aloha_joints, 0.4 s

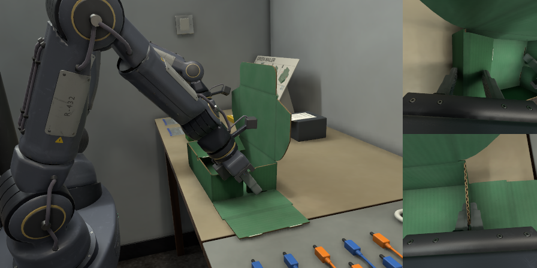R joints -22 27 -7 115 -70 24 73, 514 -131 819, 55 -1 -84, -1 -100 0, 3. L joints -8 25 1 98 2 47 4, 497 102 868, 17 -39 -90, -7 -92 39, 46. Torso joints 370. Base. Camera 233 -767 1173, 23 93 -29, 96 -26 -8
[-0.145, 0.435, 0.014, 1.712, 0.034, 0.818, 0.074, 0.42, -0.377, 0.474, -0.117, 2.009, -1.224, 0.424, 1.280, 0.02, 0.370, 0.000, 0.000, 0.000]

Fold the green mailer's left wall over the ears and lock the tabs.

[-0.693, 0.518, -0.409, 1.873, -0.583, 0.473, 0.760, 0.41, -0.398, 0.482, -0.148, 2.022, -1.289, 0.397, 1.349, 0.00, 0.368, 0.000, 0.000, 0.000]
